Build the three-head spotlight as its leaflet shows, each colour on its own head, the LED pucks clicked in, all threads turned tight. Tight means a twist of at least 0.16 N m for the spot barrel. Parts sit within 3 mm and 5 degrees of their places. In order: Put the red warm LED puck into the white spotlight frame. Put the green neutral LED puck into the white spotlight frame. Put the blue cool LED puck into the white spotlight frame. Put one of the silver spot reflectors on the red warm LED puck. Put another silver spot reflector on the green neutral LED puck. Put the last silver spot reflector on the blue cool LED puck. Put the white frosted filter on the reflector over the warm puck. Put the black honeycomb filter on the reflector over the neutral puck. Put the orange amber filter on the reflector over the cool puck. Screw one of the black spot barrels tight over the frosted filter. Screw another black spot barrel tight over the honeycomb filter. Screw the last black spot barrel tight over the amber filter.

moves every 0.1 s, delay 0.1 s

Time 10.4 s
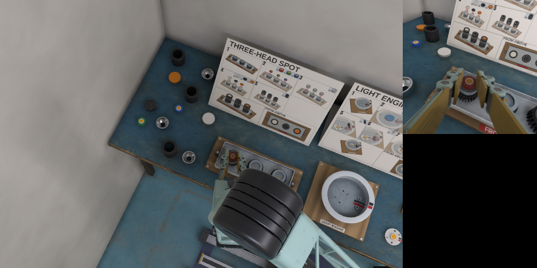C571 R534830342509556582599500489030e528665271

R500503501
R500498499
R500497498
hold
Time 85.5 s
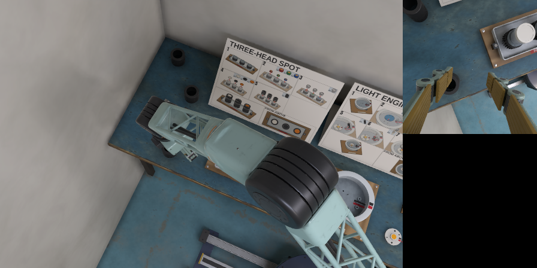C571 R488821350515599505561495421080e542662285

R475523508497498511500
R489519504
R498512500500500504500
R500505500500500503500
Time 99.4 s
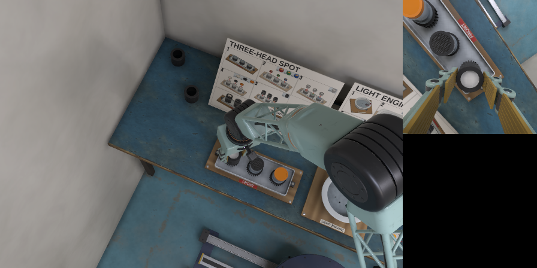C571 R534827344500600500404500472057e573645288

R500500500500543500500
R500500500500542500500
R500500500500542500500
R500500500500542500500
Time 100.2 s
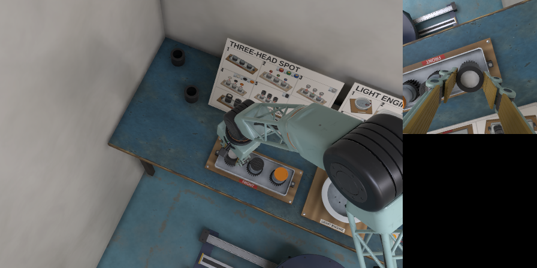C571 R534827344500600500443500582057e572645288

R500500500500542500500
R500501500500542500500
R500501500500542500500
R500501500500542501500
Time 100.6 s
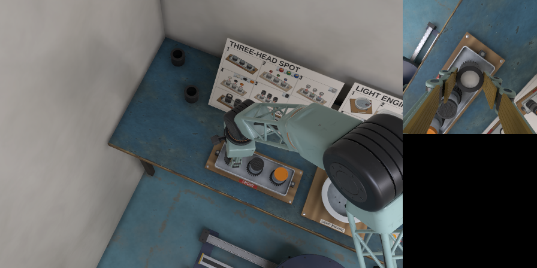C571 R534827344500600500502500600057e572645288

R500501500500543500500
R500501500500543500511
R500501500500532500500
hold
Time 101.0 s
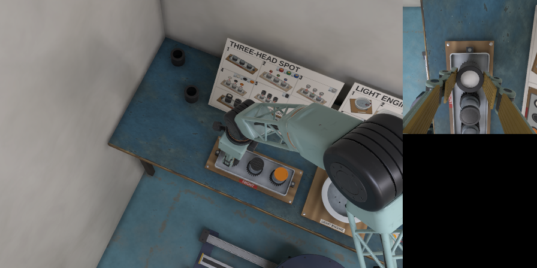C571 R534827344500600500560500580057e572645288

R500500500500503500500
hold
R500500500500489500500
R500500500500472500500
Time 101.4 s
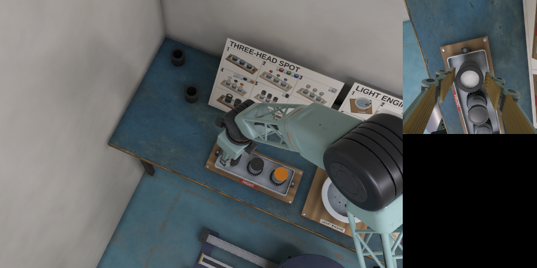C571 R534827344500600500570500571068e572645288

R500500500500460500500
R500500500500457500500
R500500500500458500500
R500500500500458500500
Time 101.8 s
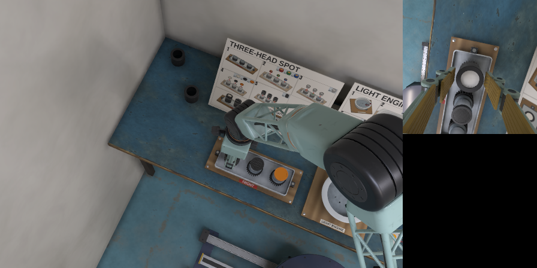C571 R534827344500600500528500596068e572645288

R500500500500457500500
R500500500500457500500
R500500500500458500500
R500500500500458500500
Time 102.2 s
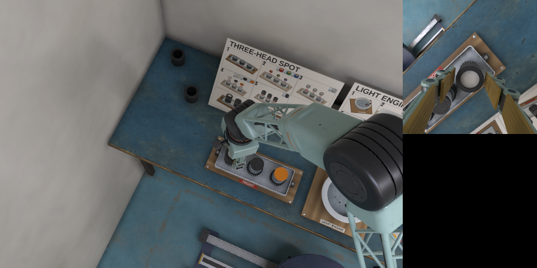C571 R534827344500600500466500594068e572645288

R500500500500458500500
R500500500500458500500
R500500500500458500500
R500500500500458500500
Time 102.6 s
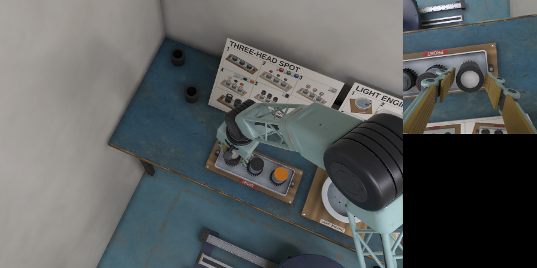C571 R534827344500600500418500557068e572645288

R501500500500458500500
R501500500500457500500
R500500500500457500500
R500500500500458500500
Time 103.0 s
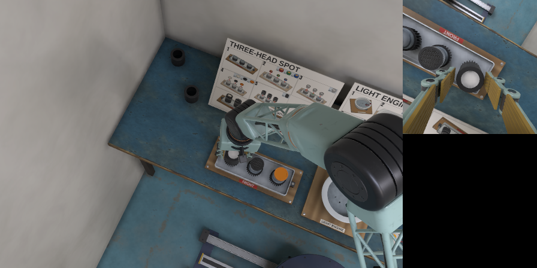C571 R534827344500600500400500498068e573645288

R500500500500458500500
R500500500500458500500
R500500500500458500500
R500500500501458500500
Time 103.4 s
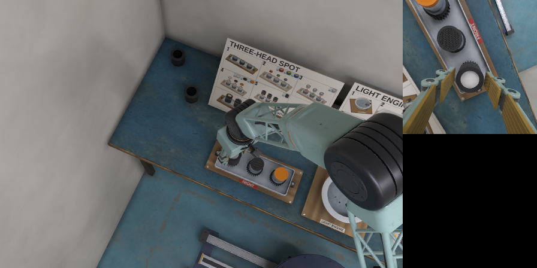C571 R534827344500600500420499440068e573645289

R500500500501458500500
R500499500500463500500
R500500500500478500500
hold
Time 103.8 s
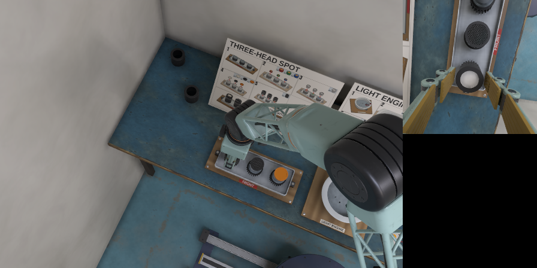C571 R534827344500600500467500406068e573645288

hold
R500500500500501500482
hold
hold
hold
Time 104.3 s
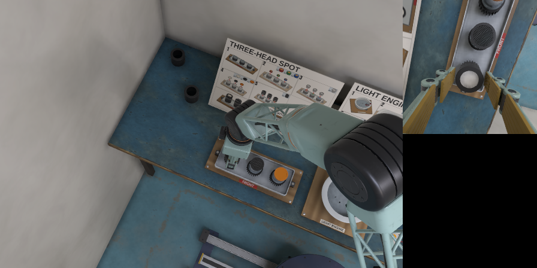C571 R534827344500600500473500404068e573645288

hold
hold
hold
hold
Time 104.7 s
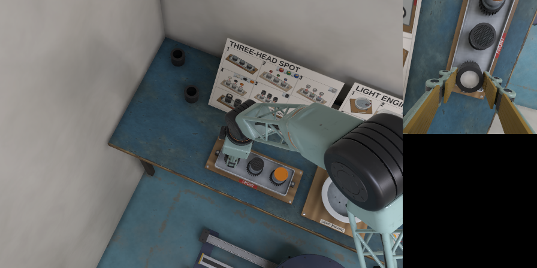C571 R534827344500600500473500404057e573645288

R500500500500505500500
R500500500500520500500
R500500500500535500500
R500500500499541500500
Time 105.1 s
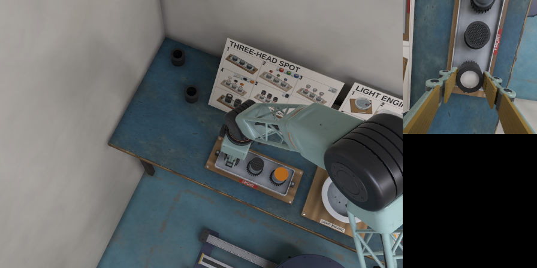C571 R534827344500600500455500411057e573645288

R500500500499542500500
R500500500500542500500
R500500500500542500500
R500500500500542500500
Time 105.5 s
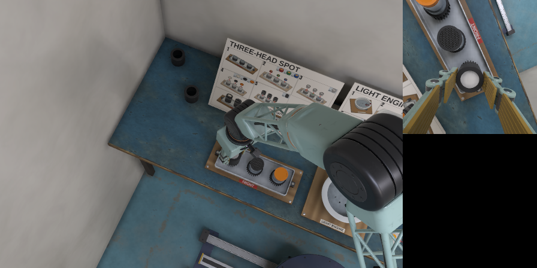C571 R534827344500600500412500453057e572645288

R500500500499542500500
R500500500500542500500
R500500500500541500500
R500500500500542500500
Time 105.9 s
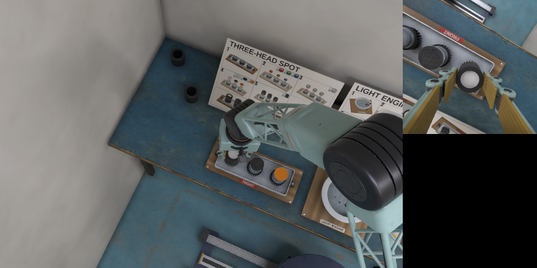C571 R534827344500600500401500513057e572646288

R500500500500542500500
R500500500500542500500
R501500500500542500500
R501500500500542500500
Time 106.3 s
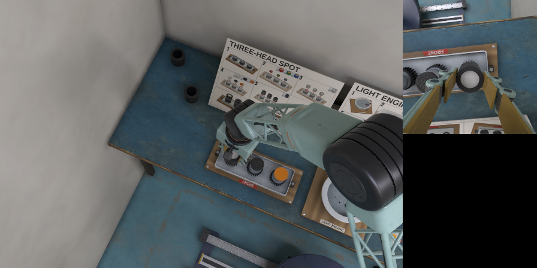C571 R534827344500600500426500568057e572646288

R501500500500542500500
R500500500500542500500
R501500500500542500500
R501500500500542500500
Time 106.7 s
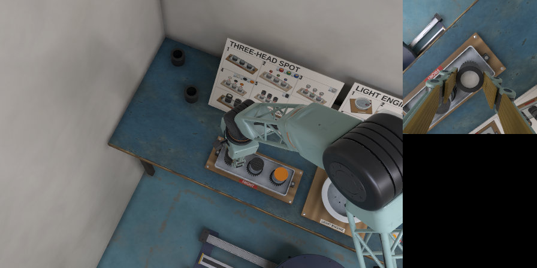C571 R534827344500600500479500598057e572646288

R501500500500542500500
R501500500500541500500
R500500500500540500500
R500500500500537500500
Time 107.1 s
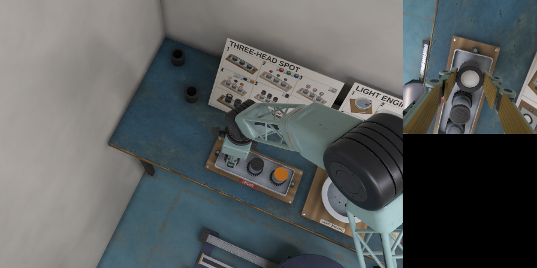C571 R534827344500600500538500593057e572646289

R500500500499530500500
R500499500500520500500
R500499500499511500500
hold
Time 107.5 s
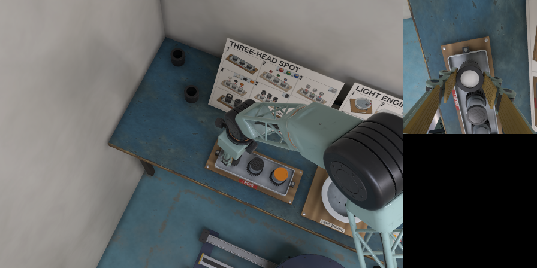C571 R534827344500600499569501572057e572646289

R500500500501500500500
hold
hold
R500500500500500500515
hold
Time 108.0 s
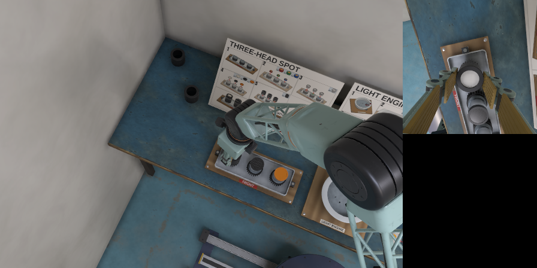C571 R534827344499600500570501571057e573646289

hold
hold
hold
hold
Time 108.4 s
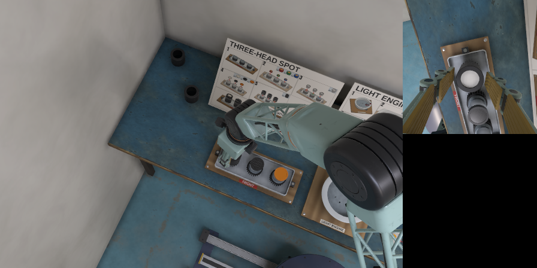C571 R534827344499600500570501571072e573646289

R500496500500496500500
R499489501500490500500
R498482504500481500500
R495478509500472500500
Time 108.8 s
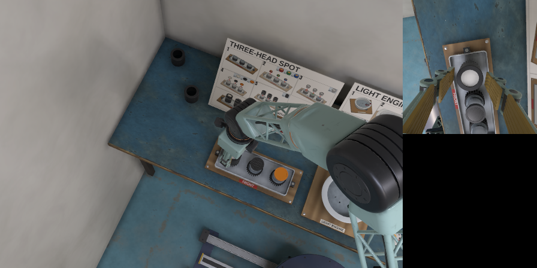C571 R534824344499600500563501578072e573645288

R491478515500465500508
R488482521500461499500
R485489527500460499500
R482495530500461500500
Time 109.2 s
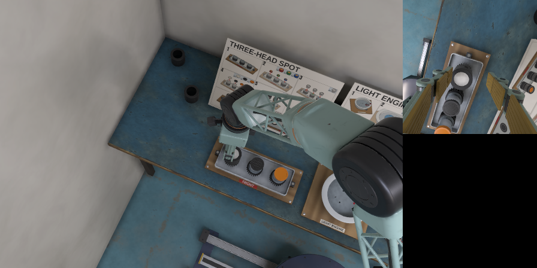C571 R530816351500600500516500599080e575643286

R480499534500461501500
R479503536501460501500
R478507539501460501500
R477509540501460501500
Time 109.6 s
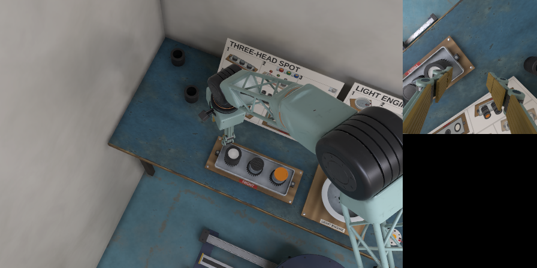C571 R522816365500600499459501591080e571649293

R476511542501460501500
R475512542502461501500
R475512542502461501500
R475513542502460501500
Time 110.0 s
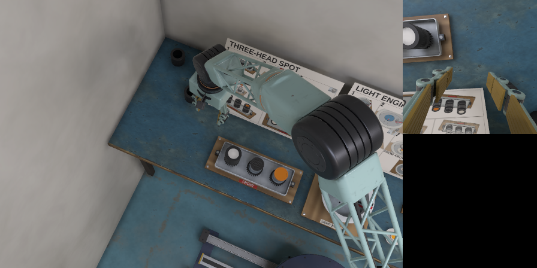C571 R513820383501600498416502554080e564662304

R476514541502460502500
R476514540502461502500
R477514539502462502500
R479516536502463502500
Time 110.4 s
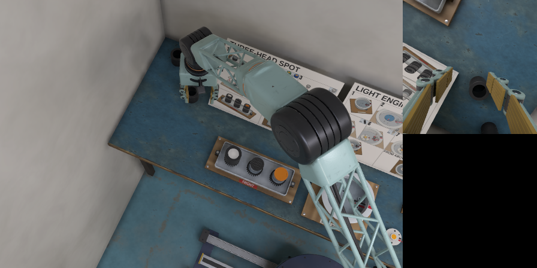C571 R503825400501600498400501498080e558677315

R484516528502469502500
R490513517503478502500
R494509509503487502500
R498504503502495501500
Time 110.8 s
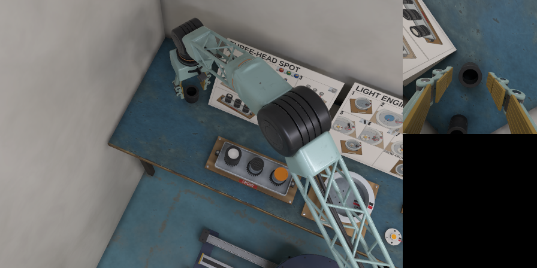C571 R497830410501600498409500459080e554691323

hold
hold
hold
R499505500
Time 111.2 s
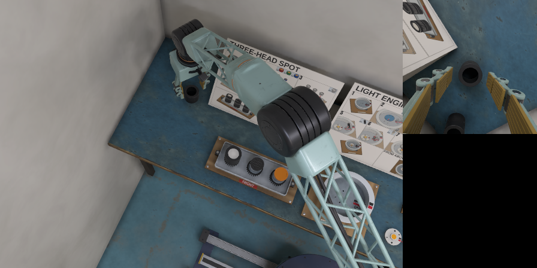C571 R497831410500600500410500457080e554691323

R499510500
R499515500
R500516500
R499513500
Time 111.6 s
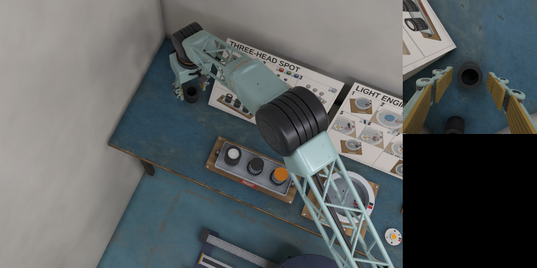C571 R497835410500600500410500457080e553693324

R500508500500500500460
R500503500501500500460
R500502501501500500460
R499501500500500501460
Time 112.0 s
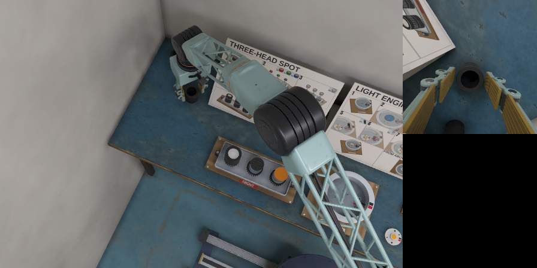C571 R497839410500600500410500457063e552695324

R500500500500500501460
R500500500500500500490
R500500500500500500490
R500500501500500500490
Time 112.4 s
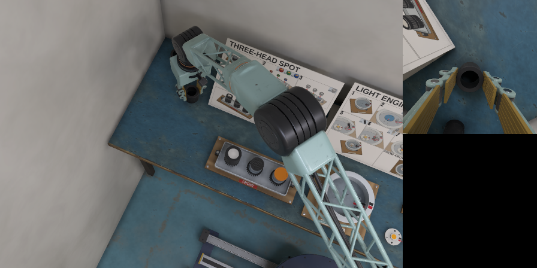C571 R497839410500600500410500457056e553695324

hold
hold
hold
R500491499500493500500
R501482498500485500500
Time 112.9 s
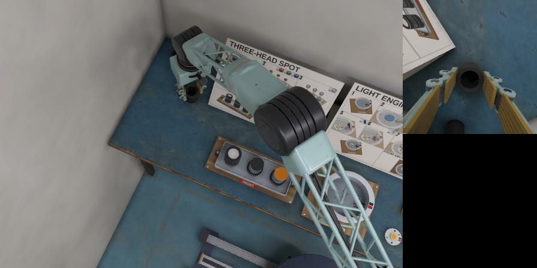C571 R497839410500600500410500457056e553695324

R505470494500475500500
R509466489500468500500
R514466482499464500500
R517470478499462499500
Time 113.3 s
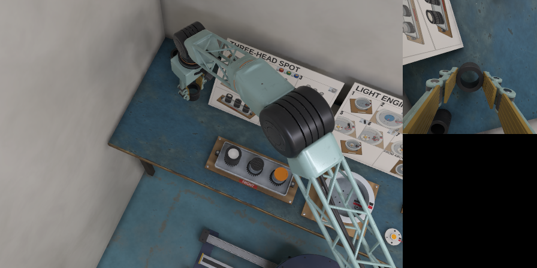C571 R499829408499600501429500430056e555687320

R521477474499461499500
R524480470499461498500
R527483466499461499500
R529486463498462498500
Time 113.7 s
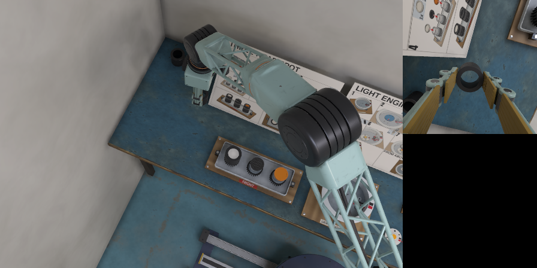C571 R507818397499600502478501403056e562671311

R531490461498462498500
R532492459498461498500
R534494457498461499500
R534494457498461499500
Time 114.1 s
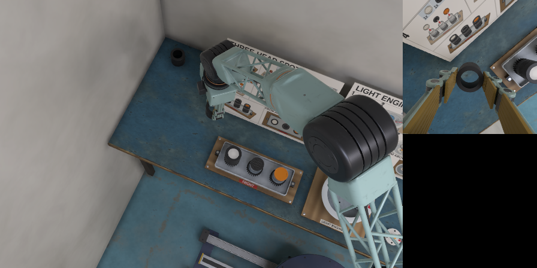C571 R519813381499600502534502406056e569656301

R534496457498461498500
R534496457498461498500
R534496457498461498500
R534496456498461498500
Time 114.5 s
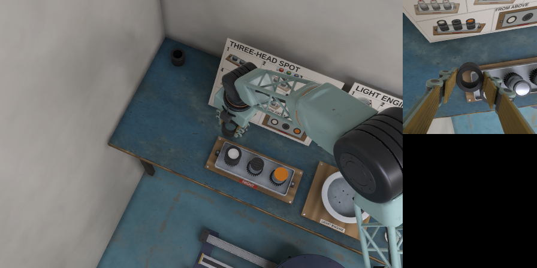C571 R533812363499600502579502439056e578644290

R533497457498462498500
R532498459499462498500
R530500463498463499500
R525503467498467499500
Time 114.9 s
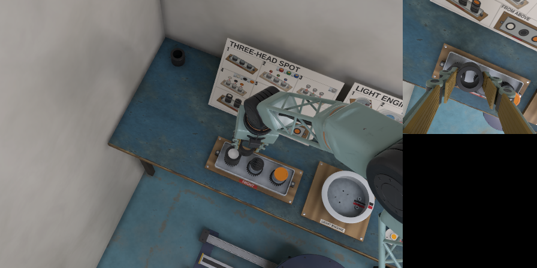C571 R547810345499600502600501492056e586635279

R518505478498475498500
R510505487498484498500
R504504496498492499500
hold
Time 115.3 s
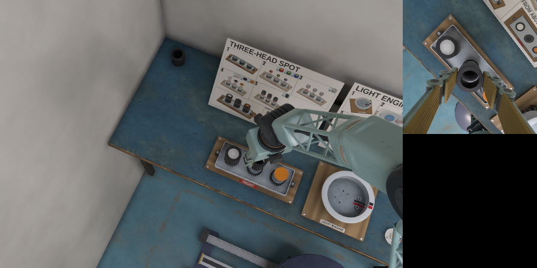C571 R555812335499600501596500529056e589631275

R499500500500500500500
hold
hold
R501505501
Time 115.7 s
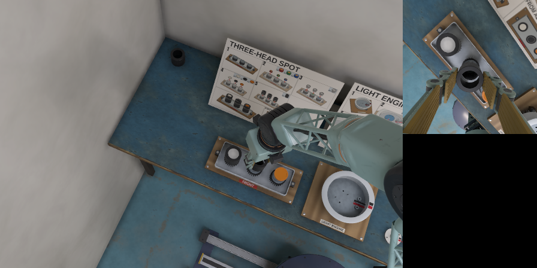C571 R555812334500600500595500531056e589632275

R501511502
R500517502
R500519501
R500522500
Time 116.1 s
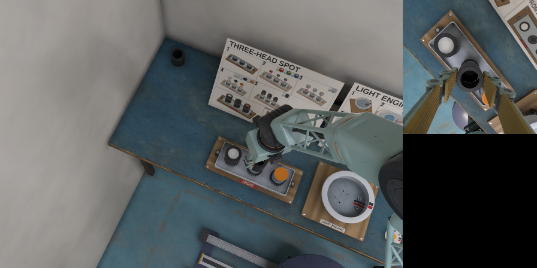C571 R555816335500600499595501531056e588634278

R500522500
R500517499
R500511499501503500500
R500505500500517500500
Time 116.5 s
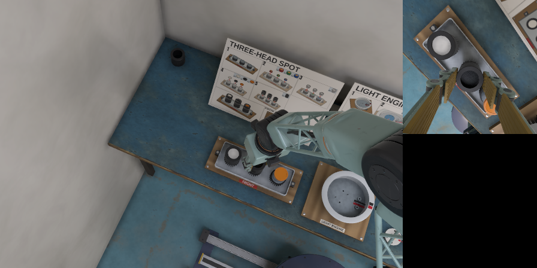C571 R555825335500600500595500531056e584638284

R500502500500532500500
R500502500499540500500
R500502500500541500500
R500502500500541500500
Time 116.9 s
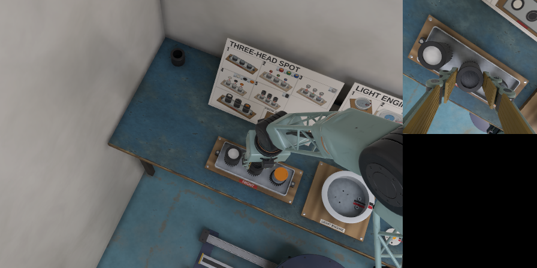C571 R555826335500600500600500494056e584639285

R500502500500542500500
R500502500500542500500
R500502500500542500500
R500502500500542500500
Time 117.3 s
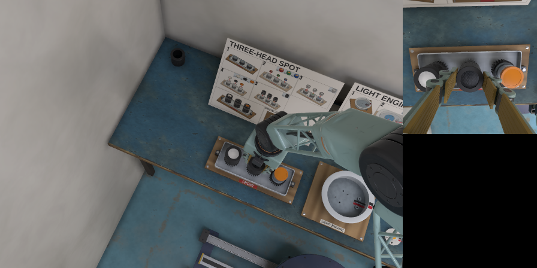C571 R555826335500600500579500438056e584639285

R500502500500542500500
R500502500500542500500
R500502500500541500500
R500502500500541500500
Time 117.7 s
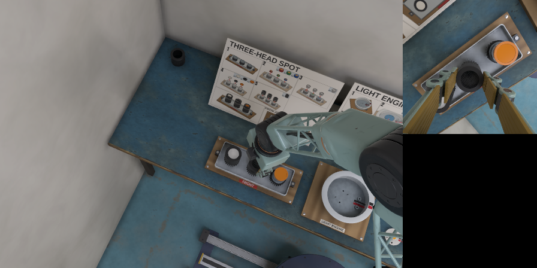C571 R555826335500600500529500404056e584639285

R500502500500542500500
R500502500500542500500
R500502500500542500500
R500502500500542500500
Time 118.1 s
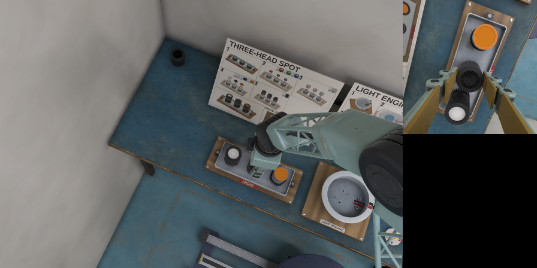C571 R555826335500600500470500405056e584639285

R500502500500542500500
R500502500500541500500
R500502500500541500500
R500502500500542500500
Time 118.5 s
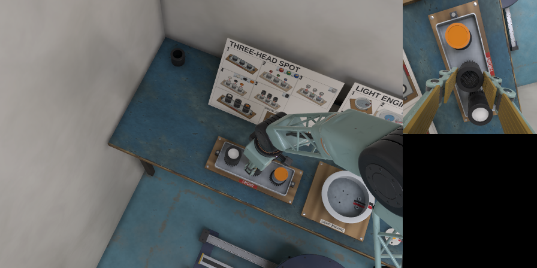C571 R555826335500600500421500438056e584639285

R500502500500542500500
R500502500500542500500
R500502500500542501500
R500502500500542501500
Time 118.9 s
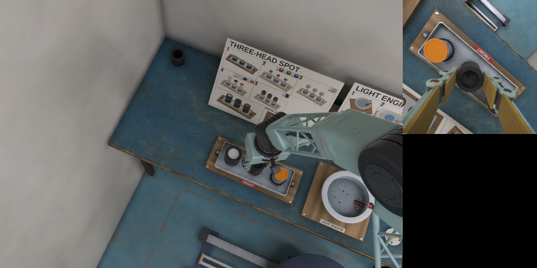C571 R555826335500600500400500494056e583639285

R500502500500541500500
R500502500499542500500
R500502500499542500500
R500502500500542500500
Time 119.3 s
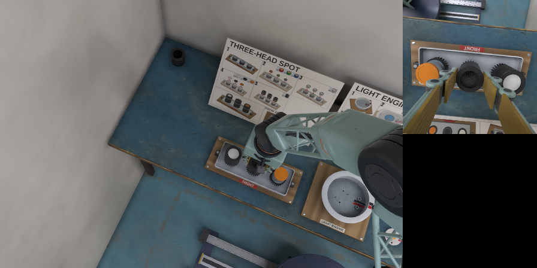C571 R555826335500600500414500551056e583639285

R500501500500541500500
R500501500500541500500
R500501500500542501500
R500501500500542500500
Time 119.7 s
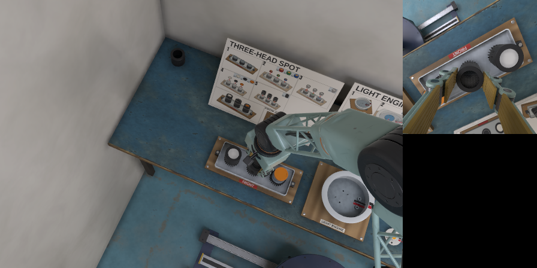C571 R555826335500600500458500591056e584639285

R500501500500542500500
R500501500500541500500
R500501500500541500500
R500501500500541500500
